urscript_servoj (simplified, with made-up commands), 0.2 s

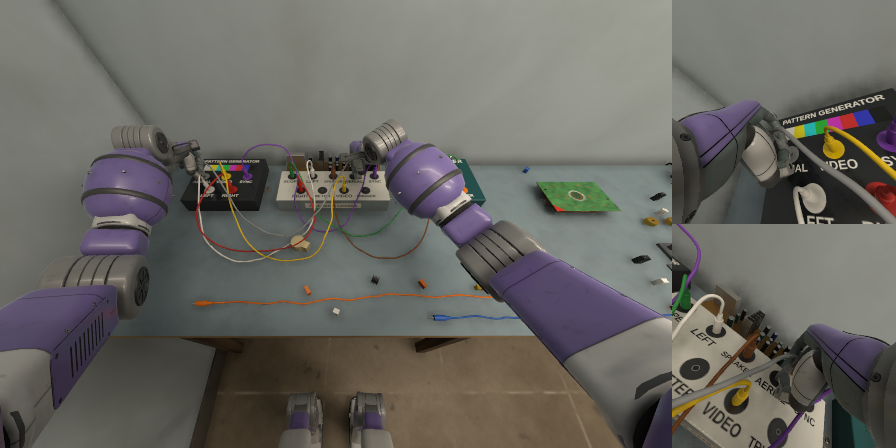R joints 71 14 -44 71 22 -61 29, 661 -55 864, 8 6 -99, 98 16 9, 1, tips 17 35 106, 19 57 108, 6 45 62, -10 43 56. L joints 62 26 -4 63 18 -62 15, 657 402 865, 9 -5 -100, -93 -37 -7, 1, tips 18 -35 106, 22 -57 108, 6 -45 62, -10 -43 56. Torso joints 450. Base. Head 0 55. Camera 150 0 1324, 57 0 -82, 0 -100 0
right: servoj([1.2308, 0.2363, -0.7623, 1.2394, 0.3826, -1.0691, 0.5104])
right: rq_move(252)
right: set_thumb([0.017, 0.035, 0.106])
right: set_index([0.019, 0.057, 0.108])
right: set_middle([0.006, 0.045, 0.062])
right: set_ring([-0.010, 0.043, 0.056])
left: servoj([1.0874, 0.4624, -0.0620, 1.1001, 0.3099, -1.0812, 0.2606])
left: rq_move(253)
left: set_thumb([0.018, -0.035, 0.106])
left: set_index([0.022, -0.057, 0.108])
left: set_middle([0.006, -0.045, 0.062])
left: set_ring([-0.010, -0.043, 0.056])
set_torso([0.450])
set_base([0.000, 0.000, 0.0000])
set_head([0.0014, 0.9598])

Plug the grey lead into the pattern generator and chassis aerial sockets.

right: servoj([1.2309, 0.2351, -0.7625, 1.2350, 0.3833, -1.0664, 0.5089])
right: rq_move(255)
right: set_thumb([0.019, 0.048, 0.099])
right: set_index([0.021, 0.044, 0.101])
left: servoj([1.0830, 0.4609, -0.0612, 1.1013, 0.3088, -1.0759, 0.2626])
left: rq_move(254)
left: set_thumb([0.020, -0.048, 0.099])
left: set_index([0.022, -0.044, 0.100])
left: set_middle([0.006, -0.044, 0.063])
